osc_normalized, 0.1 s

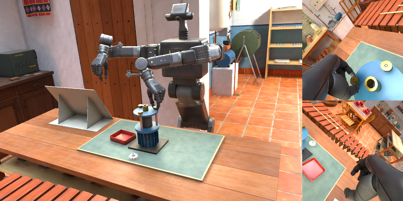R 498 -296 1190, 0 0 -100, 99 15 0, 21, tips 15 22 124, 15 71 125, 6 44 74, -10 40 66, -22 39 60. L 538 47 1070, 0 -1 -100, -38 -92 1, 8, tips 14 -31 124, 16 -64 126, 7 -44 65, -9 -41 57, -21 -41 52. Base. Camera 1572 613 1519, -82 -47 -33, -47 88 -7

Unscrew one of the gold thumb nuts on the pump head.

[0.002, 0.001, -0.001, 0.000, 0.000, 0.000, 0.57, 0.000, 0.000, 0.000, 0.000, 0.000, 0.000, 0.000, 0.000, 0.000, 0.000, 0.000, 0.000, 0.000, 0.000, 0.000, 0.003, -0.001, 0.000, 0.003, 0.001, 0.135, 1.00, -0.003, 0.041, 0.012, -0.002, -0.035, 0.012, 0.000, 0.000, 0.000, 0.000, 0.000, 0.000, 0.000, 0.000, 0.000, 0.000, 0.000, 0.000]
